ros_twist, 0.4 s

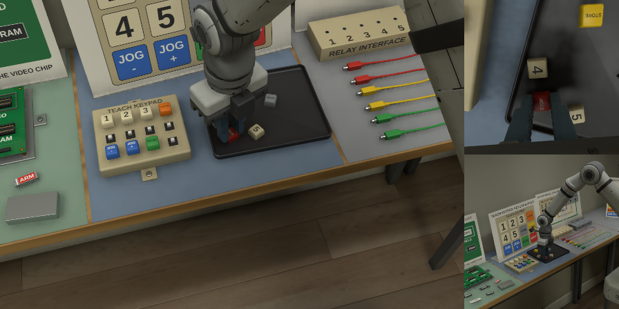R 579 126 22, 0 0 -100, 28 -96 0, 19. Camera 89 281 685, 55 -17 -82, -33 -94 -2

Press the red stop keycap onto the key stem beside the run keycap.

twist: {linear: {x: -0.001, y: 0.005, z: 0.048}, angular: {x: 0.00, y: 0.00, z: -0.15}}
gripper: {position: 0.000}
